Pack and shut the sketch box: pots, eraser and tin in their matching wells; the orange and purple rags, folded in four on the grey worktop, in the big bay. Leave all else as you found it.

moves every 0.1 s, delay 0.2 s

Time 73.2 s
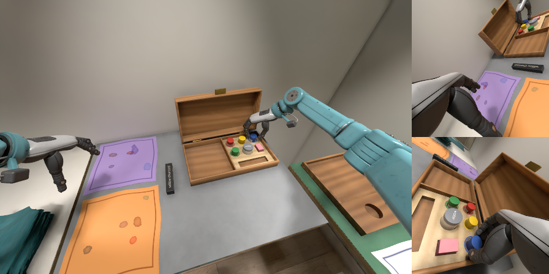C543 R554613377499600499408499538034t515522625i521571625m504572626e594560303 L414584311500600500482500402096t515512623i521394624m504394625e380573233 E486543

R500483500
hold
R500498500
hold
hold
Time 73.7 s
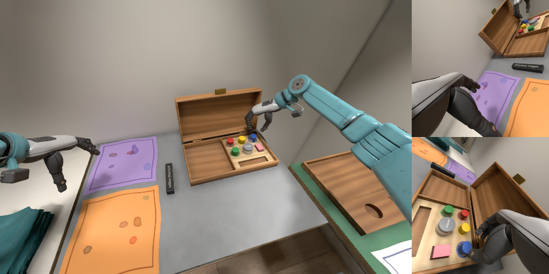C543 R554604377499600499408499538034t515522625i521571625m504572626e596557303 L414584311500600500482500402096t515512623i521394624m504394625e380573233 E486543

Rt500498500i500503500
Rt500485501i500519499m500510500
Rt500465497i500539493m500527498
Rt500452487i500547486m500544491
Rt500458482i500538483m500546484
Ri500522487
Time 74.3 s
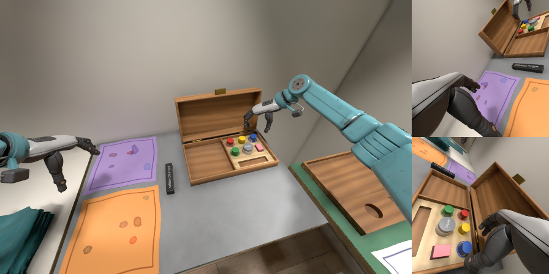C543 R554604377498600499408499538096t515489623i521608620m504598624e596557303 L414584311500600500482500402096t515512623i521394624m504394625e380574233 E486543

Rt501490491m500515490
Rt501496496m500506496
hold
R496500498t500504504i500495504m500495504
R490500495500502500500
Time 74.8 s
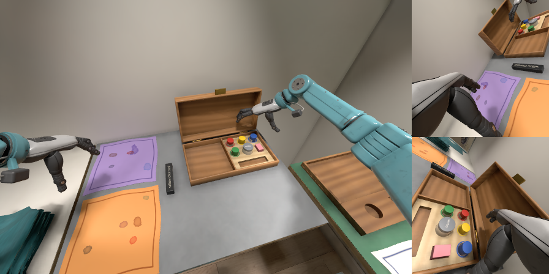C543 R554604377498600499408499538096t516464607i521630607m504630609e596558303 L414584311500600500482500402096t515512623i521394624m504394625e380574233 E486543

R481501490500506500500i500495504m500494504
R469502482500511500500t500503503i500496504m500496504
R457503475500514500500t500503502i500496503
R450503472500516500500t500503502e506503495
R446503470500516500500t500500499
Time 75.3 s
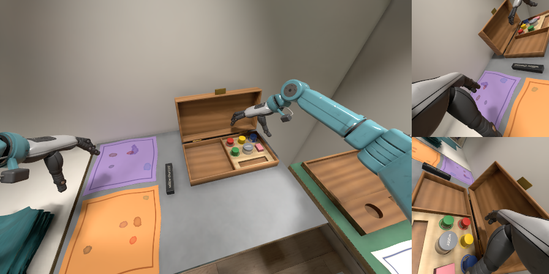C543 R541604370499600499414499551096t515470612i521623613m504623615e600560300 L414584311500600500482500402096t515512623i521394624m504394625e380574233 E486543

R445502469500517500500t500503502i500496502m500497501
R445502469500517500500t500501501i500502499m500499500
R446503470500517500500t500502501i500499500m500498500
R446503471500518501500t500506503i500496502m500497501
R446503471500518501500t500500499i500501500m500501499
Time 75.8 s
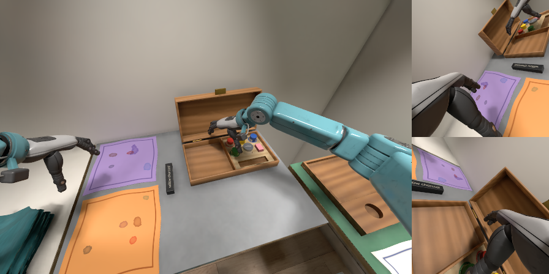C543 R512606354500600500433500574096t515473614i521621614m504621616e592564302 L414584311500600500482500402096t515512623i521394624m504394625e380573233 E486543

R446503470500517500500t500498499m500502499
R446503470500517500500i500503499e444513508
R447502470500517500500e440510505
R447502471500517500500e437509500
R452504474500515500500e441508495
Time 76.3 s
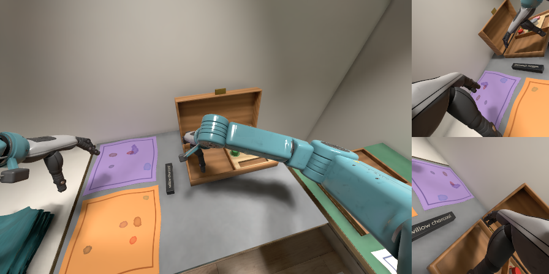C543 R483608338499600500460500592096t515472614i521622614m504621615e565573307 L414584311500600500482500402096t515512623i521394624m504394625e380573233 E486543

R461508479500512500500e452506492
R475512486500508500500
R488514493500504500500
R497512498
R500507500
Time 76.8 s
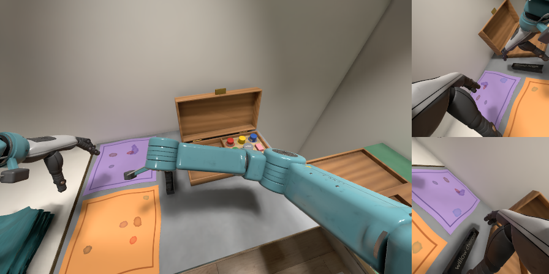C543 R466612328500600500479500598096t515472614i521621614m504621615e544576303 L414584311500600500482500402096t515512623i521394624m504394625e381573233 E486543

hold
hold
hold
R500504500
R501509500
R501515500
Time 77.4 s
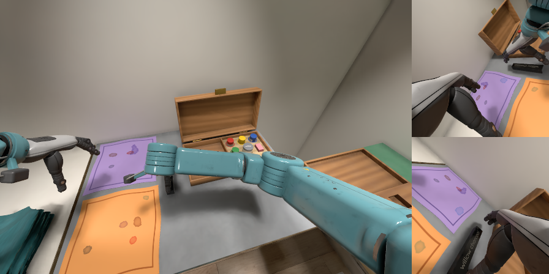C543 R466614328500600500479500598096t515472614i521621614m504621615e544577302 L414584311500600500482500402096t515512623i521394624m504394625e380573233 E486543

R501518500
R500516500
R500510500501500500500
R500505500
R500502500500500500500
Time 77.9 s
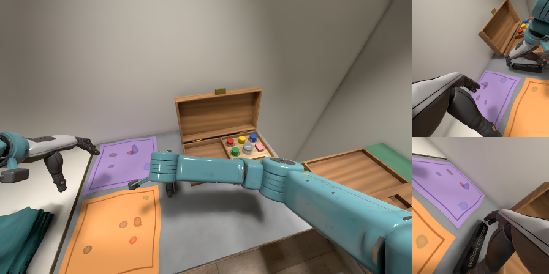C543 R466622328500600500479500598096t515472614i521621614m504621615e545580300 L414584311500600500482500402096t515512623i521394624m504394625e380573233 E486543

hold
hold
Rt500503502i500496503m500498502
Rt500507505i500491506m500493506
Rt500512507i500487508m500489508
Ri500487507m500488507
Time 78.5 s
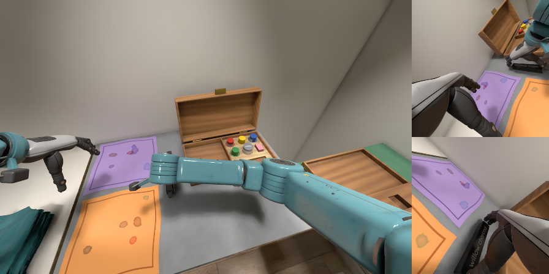C543 R466622328500600500479500598096t515474615i521619616m504620616e545580300 L414584311500600500482500402096t515512623i521394624m504394625e380573233 E486543

Rt500498499i500497502m500497501
R500501499t501502499i500494501m500501498
Rt500511503i500490502m500499498
Rt501518506i499488503m500495500
R500499500
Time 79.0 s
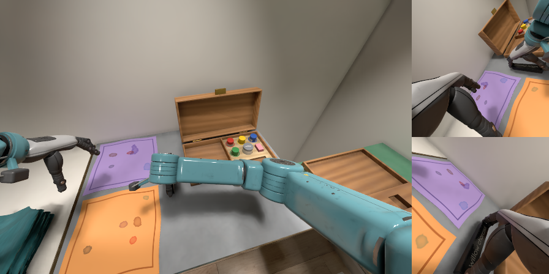C543 R466622328500600501479499598096t515477617i521612621m504612621e545580300 L414584311500600500482500402096t515512623i521394624m504394625e380573233 E486543

R500493501500499500500t500517505i499486505m500493502
R500486501500498500500t500517505i500485505
R503475501500496500500e504488509
R508468502500493500500t499516504e511485512
R520475505500486500500e529488512
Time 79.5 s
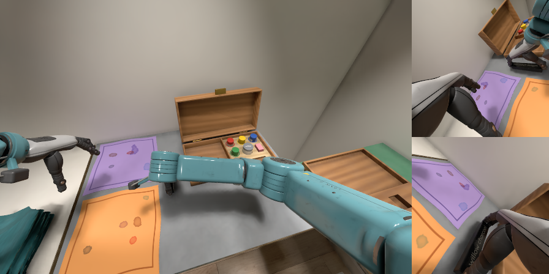C543 R466618328500600500477500597096t516481619i521612620m504611621e546578302 L414584311500600500482500402096t515512623i521394624m504394625e381573233 E486543

R534486507500478500500e550491510
R547494510500473500500e567490505
R555497512500470500500e575486499
R558498512499468500500e574481492
R558499512499468500500m501492502e568477487
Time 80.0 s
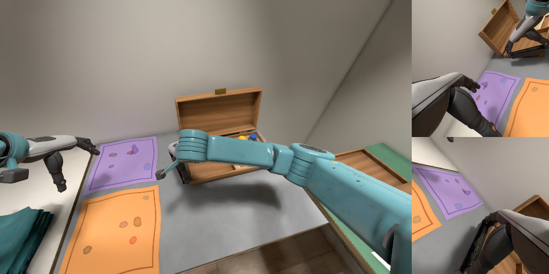C543 R483609332500600501444499583096t516481619i522612620m504612622e573572306 L414584311500600500482500402096t515512623i521394624m504394625e380574233 E486543

R558498512499468500500
R559499513499468500500
R558499514500468500500
R558498514500468500500
R558498513500468500500
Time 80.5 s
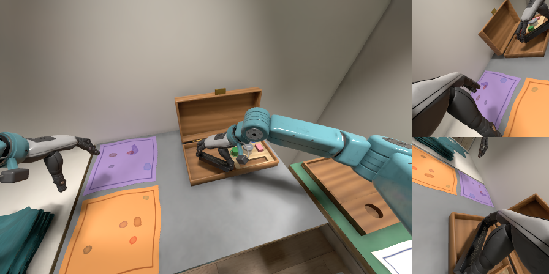C543 R514608338500600500407500537096t515481619i522612620m505612622e603560298 L414584311500600500482500402096t515512623i521394624m504394625e380573233 E486543

R557499512499469500500
R550500510499471500500
R540502508500475499500
R525507505500485499500
R512511502499494499500
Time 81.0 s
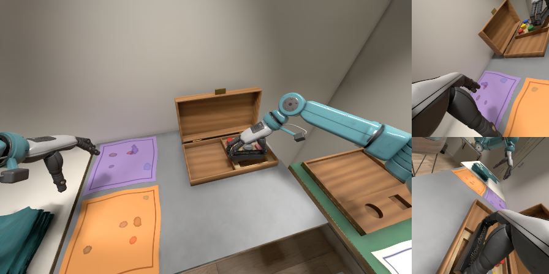C543 R542607344499600500401499483096t515481619i522612620m505612622e607557295 L414584311500600500482500402096t515512623i521394624m504394625e380573233 E486543

R504509500
R501504500
hold
hold
R500506501502500500500
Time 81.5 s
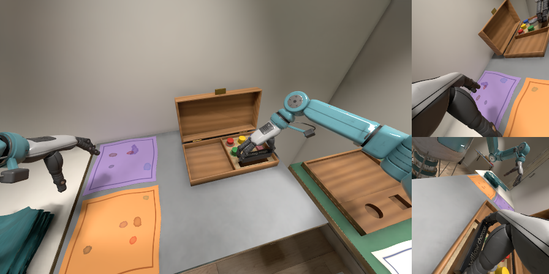C543 R547611345500600500403500474096t515481619i522612620m505612622e607558295 L414584311500600500482500402096t515512623i521394624m504394625e380573233 E486543

R500512501504500500500
R500515500
R499515500
R499514500t499515504m500491502
R500511500
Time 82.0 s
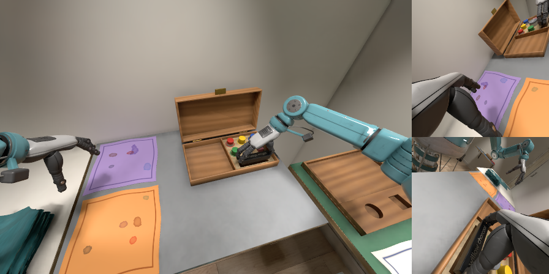C543 R547616346500600503403501474096t515481619i522612620m505612622e606560295 L414584311500600500482500402096t515512623i521394624m504394625e380573233 E486543

hold
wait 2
Rt499508503i499492503m500496501
Rt501500500i500500501m500500501
Rt500499499i500501499m500501499
Rt500499499i500501499m500501499
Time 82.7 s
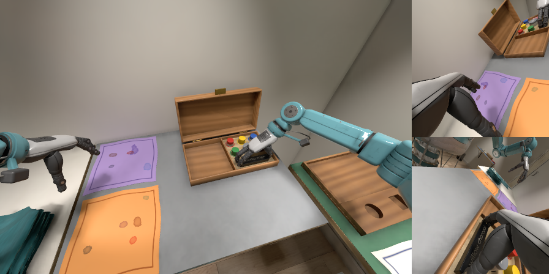C543 R547619346500600503403500474096t515480619i522613620m504612622e606561294 L414584311500600500482500402096t515512623i521394624m504394625e380573233 E486543

Rt498498499i500501498m500502498
Rt500498499i500502498m500503498
Rt500497498i500503498m500505497
Rt499498498i500503498
hold
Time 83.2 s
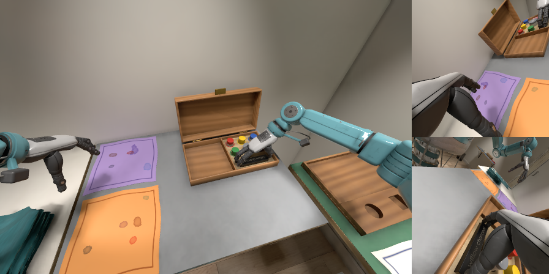C543 R547619346500600503403501474096t515477617i522615618m504615620e606561294 L414584311500600500482500402096t515512623i521394624m504394625e380573233 E486543

Rt500499499i499501499
R500498500
R500494500
R500487501
R500480500
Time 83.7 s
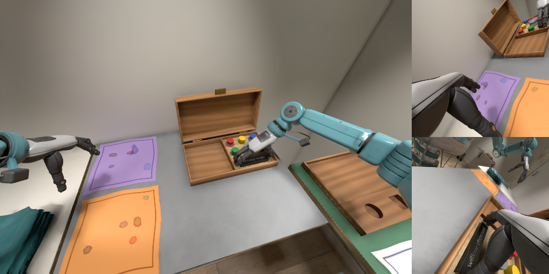C543 R547618346500600503403501474096t515475615i521618616m504618618e606561294 L414584311500600500482500402096t515512623i521394624m504394625e380573233 E486543

R501479500
R500484500
R500491500
R500496500
hold
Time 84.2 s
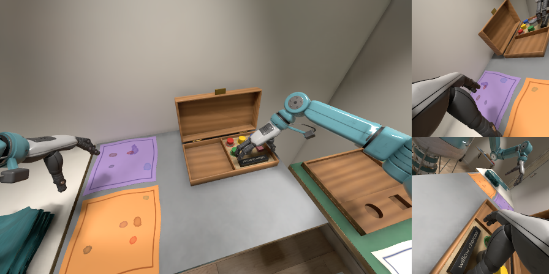C543 R547610346500600503403501474096t515475615i521618616m504618618e607558295 L414584311500600500482500402096t515512623i521394624m504394625e380573233 E486543

hold
hold
R498499500500503501500t500504503i500496503m500494504 L504505500500498500500t500495501i500505501m500506500
R495498498500507501500t500511507i500490507m500489507e505495497 L509511500499495500500t500489501i500511501m500511500
R487497494500514500500t500511507i500489507m500488506 L517521500499491500500t500489501i500512501m500512500
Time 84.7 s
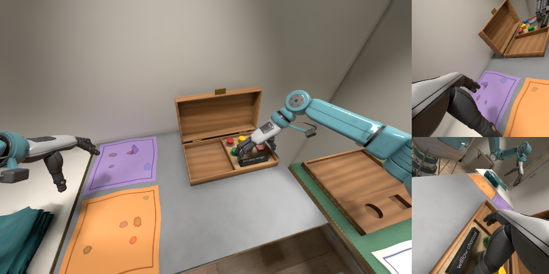C543 R547609346499600503403500476096t515476616i521617617m504617619e608558294 L415585311500600500483500401096t515511623i521396625m504395625e381574233 E486543

R477497491500520500500t500509504i500488506m500487503 L525530501499487500500t500487500i500512500m500512500
R468499487499525500500t500509503i500486503m500488501 L532538501498484500500t500488500i500511500m500512500
R462499486499529500500t500511502i500489502m500489501 L535542501498482500500t500488500i500511500m500512500
R458499484499530500500i500491500m500488500 L534540501498483500500t500488500i500511500m500512500
R457498483499530501500i500490500m500488500 L529535501498485500500t500489500i500511500m500512500
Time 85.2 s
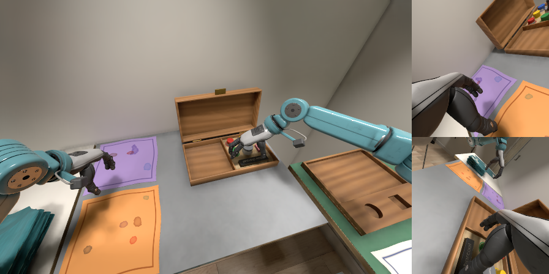C543 R534608341502600503401501514090t515492624i521597626m504598625e611556292 L428602311500600497508497400061t515491624i521416626m504415625e390585236 E486543

R457498483499531501500t500506500i500489500m500488500 L520525500499489500500t500491500i500505500m500505500
R458498484499531500500t500510500i500489500m500488500 L512515500500493500500t500498500i500505500m500505500
R458498485500531500500t500512500i500489500m500488500 L506507500t500497500
R458498485500531501500t500511500i500489500m500493500 Li500504499
R458498485500531501500t500511500i500495500m500495500 L500500500t501488498i500509498m500505499
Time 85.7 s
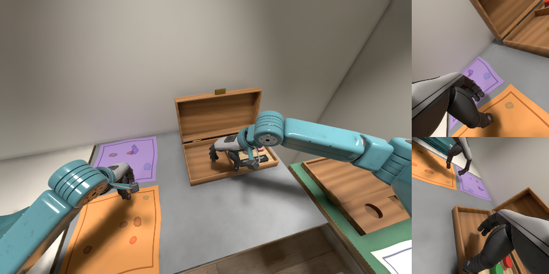C543 R511607332503600500423502564059t515506624i521581626m505578625e599563299 L438613311501600495525495403039t515481625i521427626m504427625e400592238 E486543

R459498485500531501500t500511500i500495500m500497500 Lt500498500i500502500m500501500
R462498486500528500500t501500500m500499500e442515514 Lt500502500i500497501m500499500
R468498488499524500500t501506499i500491499m500496499 Li500495501
R477499492500517500500t500503500i500499500m500499500
R486500494500511500500t500505500
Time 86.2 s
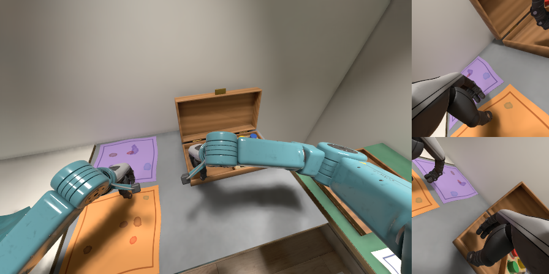C543 R491606324501600498465502594041t515516624i521571625m505573625e571573306 L438613311501600495525495403035t515478624i521428626m504428625e400592238 E486543

R494500497t500504500i500499500m500499500
Rt500502500i500501500m500501500
hold
hold
hold
hold
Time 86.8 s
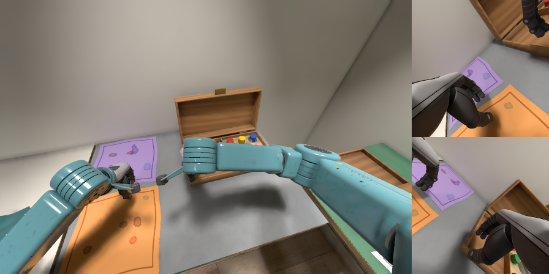C543 R487606322501600498474502597036t516522624i521572625m505573625e564574306 L438613311501600496525495403036t515479624i521428625m504427625e400592238 E486543

L499500500
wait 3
B498502500
B490507501
B480514501
L500499498500500500500 B469521501
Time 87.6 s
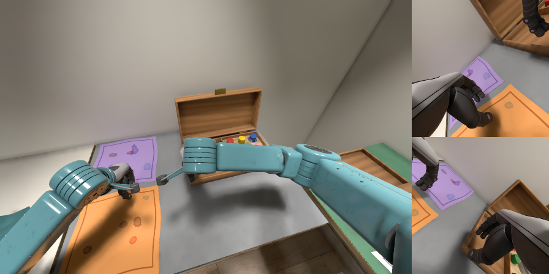C543 R487606322501600498474502597036t516522624i521572625m505573625e564574304 L438613311501600495525495403036t515479624i521428625m504427625e399592236 E486543

B461526501
B455530502
B451533502
L499500499 B449535502
B449535501
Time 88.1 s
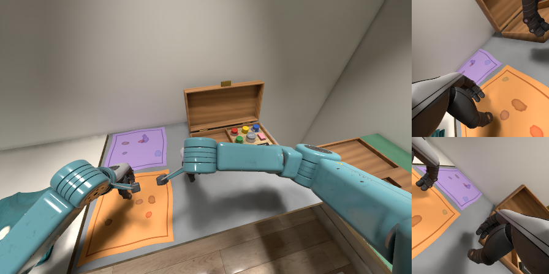C543 R487606322501600498474502597036t516522624i521572625m505573625e563574302 L438613311501600495525495403036t515479624i521428625m504427625e399592235 E486543

B452533501
B457529502
B464524502
B473518501
B482512500
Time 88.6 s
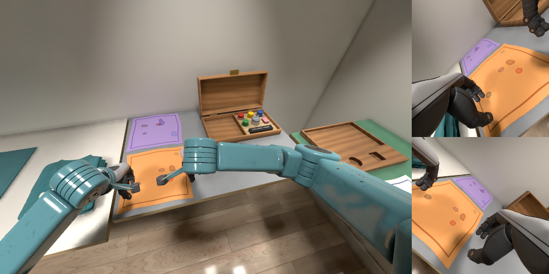C543 R487606322501600498474502597036t516522624i521572625m505573625e564574304 L438613311501600495525495403036t515479624i521428625m504427625e399592236 E486543

hold
hold
hold
hold
hold
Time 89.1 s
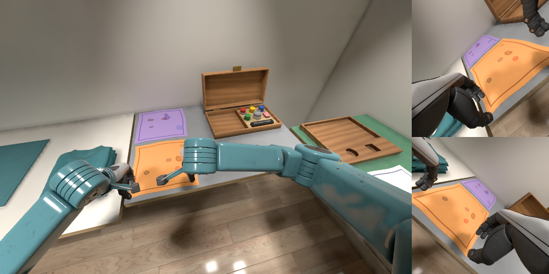C543 R487606322501600498474502597036t516522624i521572625m505573625e564574306 L438613311501600495525495403036t515479624i521428625m504427625e400592238 E486543

hold
hold
R501507500 L502506500
R502515499501500501500 L503512500
R503526499502501501500 L504517501
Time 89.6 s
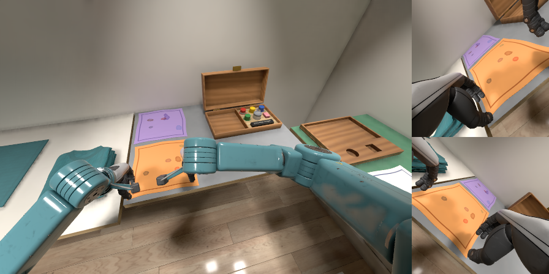C543 R487606322501600498474502597036t516522624i521572625m505573625e564575306 L438613311501600495525495403036t515479624i521428625m504427625e400593238 E486543

R504532499503501501500 L504518501
R503530499 L502516499501501500500
R502523500501500501500 L502512497504501501500
R501516498503500501500 L502510492510500503500
R502510496507500502500 L504507488517499504500
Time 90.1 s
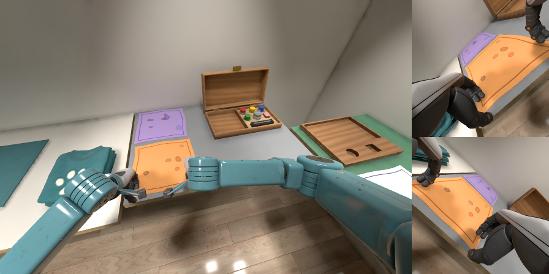C543 R488620322500600501475499597036t516522624i521572625m505573625e568581301 L440622311501600496524496403036t515479624i521428625m504427625e401595234 E486543

R503507492515500503500e507507493 L504508485522500505500i500501500
R504508489521501505500m499499500e508510490 L505509485525500506500
R505509487523500506500 L506508484524500506500m500502500
R505509485523500506500 L506507483521500505500m500503500
R507508482521500505500m500497500 L506506483518500504500
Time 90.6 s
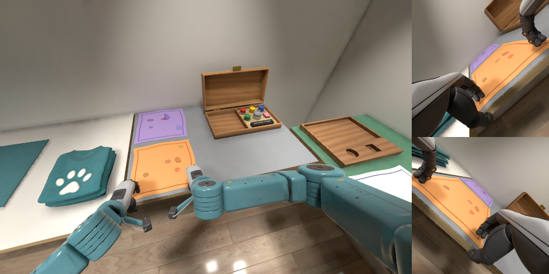C543 R489625320493596526477473593037t516522624i521573625m504574625e572586296 L441625307492594532524533409037t515479624i521427626m504425625e401599214 E486543

R507507481518500505500m500496500 L506506485515500504500m500503500e503501475
R506505486516500504500i501499500 L504505490514500504500e503501483
R503504493514500503500m500496500 L501504496514500503500m500503499
R501504498516501504500e494506495 L499503499516500504500
R500504500519501505500m500497499 L499503500518500505500
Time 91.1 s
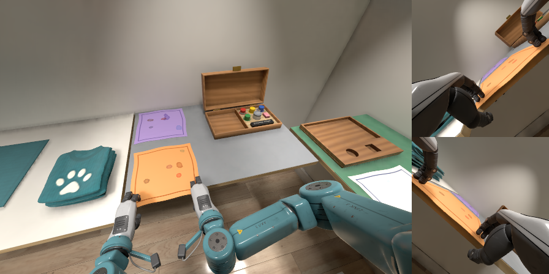C543 R492627313485581557480441578036t516521624i521573626m504573626e573592289 L444627301485580559519561423036t515479624i521428626m504427626e403600202 E486543

R500503500517500504500i499500500 L500503500515500504500m500499500
R500502500511500503500m500500499e499507492 L501501500510500502500
R500500500505500501500m500502500
R500500500 L500500500
L500501500500500500500
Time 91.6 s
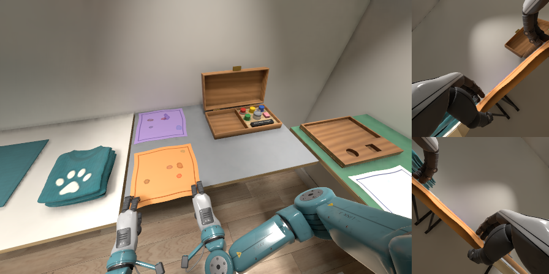C543 R492628314481562576485422560035t516521624i521572626m504570625e571596286 L444627301481562576515579440036t515479624i521428625m504428625e405601199 E486543

hold
hold
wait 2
L500499501
R501500501
hold
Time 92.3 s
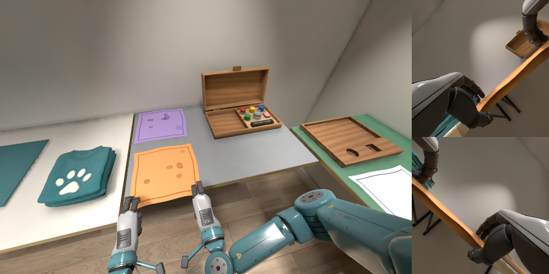C543 R492627314481562576485421560035t516521624i521572626m504572625e571596286 L444627301481562576515579440036t515479624i521428625m504428625e406601199 E486543

hold
hold
R499499503t500505500i500494500m500496500 L500499504t500495500i500505500m500504500
R499498507499500500500 L499498508499500500500
R498497509498500500500i500494500m500496500 L498497509498500499500i500506500m500504500
R498496509497500500500t499504500i500494500m500496500 L498496509497500499500t500496500i500506500m500504500
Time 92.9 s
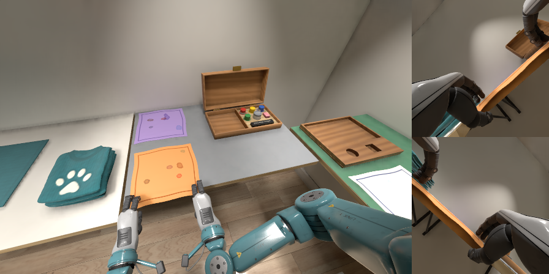C543 R492627315481562576485422560029t516525624i521568626m504569625e571595287 L443627303481562576515578440029t515476624i521431626m504431625e406601201 E486543

R499496506496500499500t499504500i500494500m500496500 L499496506497500499500i500506500m500504500
R499497502496500499500t500504500i500494500m500496500 L500496502496500499500t500496500i500506500m500504500
R500497500496500499500t500504500i500494500m500496500 L500496499495500499500t500496500i500506500m500504500
R500497499496500499500t500504500i500494500m500496500 L500497499495500499500t500496500i500506500m500504500
R501497499495500498500t500504500i500494499m500496500 L500498499496500499500t499496500i500506500m500504500
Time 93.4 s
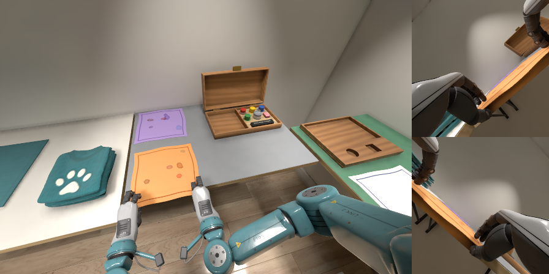C543 R491625317482567571484426566016t515530624i521559626m504563625e572593288 L443625305482568571517574434017t516470624i521440626m504437625e405601202 E486543

R501498499495500498500t500504500i500493499m500495500 L500498499496500499500t499496500i500506499m500504500
R500498499495500499500t500504500m500495500 L500498499495500499500t500496500i500507499m500504500
R500498499495500499500t500505500i500494500m500495500 L500497499495500499500t500496500m500505500
R500498499t500505500i500494499m500495500 L500498500496500499500t500495500i500505499m500505500
R500499500498500499500t500505500i500493498m500495500 L500499501t500495500i500506499m500505500
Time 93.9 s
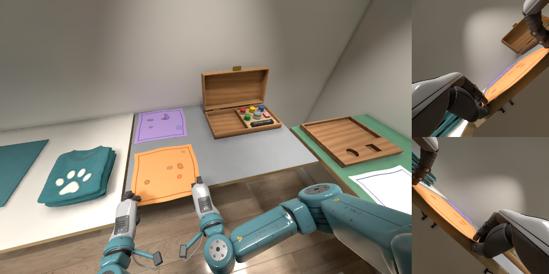C543 R492624317483574565482433572003t515536624i521553626m504556625e573592289 L443624305483574565518567428004t515465624i521448626m504443625e404601203 E486543

Rt500505500i500495499m500495500 L500499501499500500500t500494500m500505500
R500500500499500500500t500507500i500497499m500494500 L500500500t500494500i500501500m500505500
Rt500508499m500494499 Lt500492499m500505500
Rt500509497i499494498m501496498 Lt500492499m500504500
Rt501520493i498486495m501492496 Li499504499m500501500
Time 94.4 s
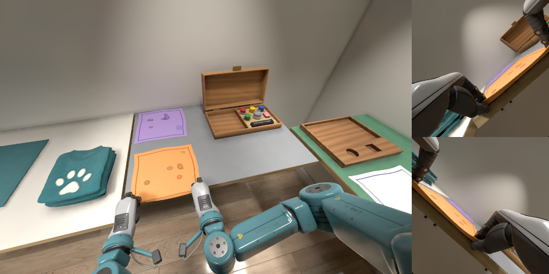C543 R492624317484575564482434573000t515538626i522551626m503552627e573592289 L443624305484575564519566427000t515461626i522447626m504450626e404601203 E486543

Rt502529487i497480491m501489494 Lt501486495i498512496m500505497
Rt503531486i497479490m501488494 Lt502476490i498518492m501508495
Lt503470486i497523490m501511494
hold
R500502500
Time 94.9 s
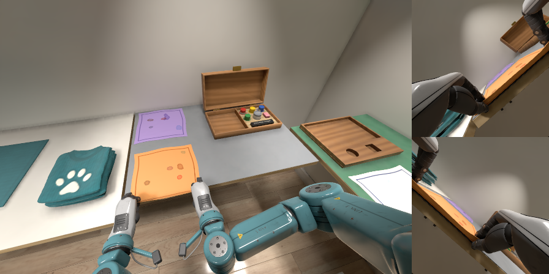C543 R492623317484575564482434573000t516540626i522550626m504552627e573592290 L443624305484575564518566427000t514459625i519447626m504451626e404601203 E486543

Lt504471486
Lt504470486
R499499503497500500500 L499498503497500499500
R498494507494500499500 L498494506494500498500
R497485515489500497500e500486514 L496485514489500497500
R495475524482500495500e498478522 L494477521484500496500
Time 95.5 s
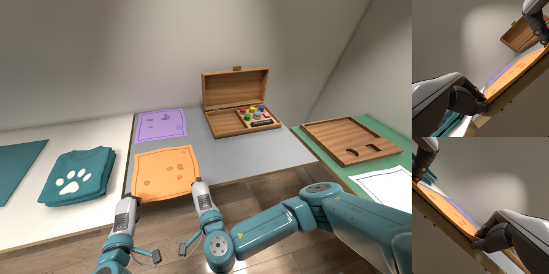C543 R491623318484577562481436575000t516540626i522550626m504550626e573591291 L443623305484577562519564425000t515459625i522450626m503452625e403601205 E486543

R492469532477500494500e495473526 L492471529478500495500t503472488i497519491
R491469535473500493500e490471527 L492472532474500494500t503471488
R490475540474500494500e486471524 L492475537475500494500t504470487i497520491
R489483547479500495500e483473520 L491483543478501494500t504470487
R488496550483500496500e481479515 L489495546482501495500
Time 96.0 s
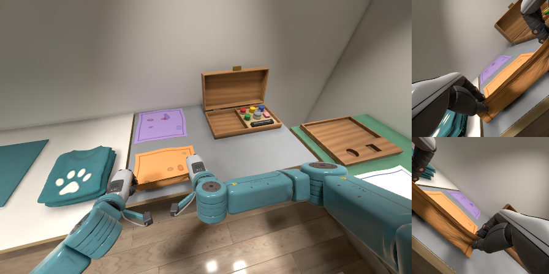C543 R488610331493596529477470593000t516541625i523550626m504548625e569578303 L439611318492595531524532408000t514459625i521449626m503453625e403597232 E486543

R488508550487500497500e478486510 L488507547486500496500
R489515544490500498500e478491506 L490514543489500497500i497521490
R492516536492500498500e479493504 L492515535491500497500
R493517530493500498500e478494503 L493516529493500498500
R494517527494500498500 L493517527494499498500
